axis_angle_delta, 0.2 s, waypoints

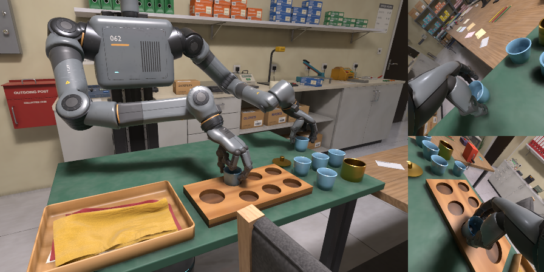R 531 172 57, 0 0 -100, 87 50 0, 45, tips 16 17 123, 26 78 125, 6 78 124, -14 43 56. L 398 577 48, 0 1 -100, -19 -98 -1, 68, tips 16 -5 123, 27 -89 125, 6 -89 124, -13 -40 67. Base. Camera 1052 -159 381, -86 39 -34, 42 91 1

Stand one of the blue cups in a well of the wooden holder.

right position: 0.0 -0.1 -0.1; rotation: 0.02 -0.58 -0.82 0.7; gripper: 4.7; thumb: 0.1 -0.1 0.0; index: 0.0 0.2 0.0; middle: 0.0 0.2 0.0; ring: 0.0 0.0 0.0
left position: 0.0 0.0 0.0; rotation: -0.45 0.47 -0.76 0.7; gripper: 6.4; thumb: 0.0 -0.4 0.0; index: 0.0 0.1 0.0; middle: 0.0 0.1 0.0; ring: 0.0 0.0 0.0
base: 0.0 0.0 0.0
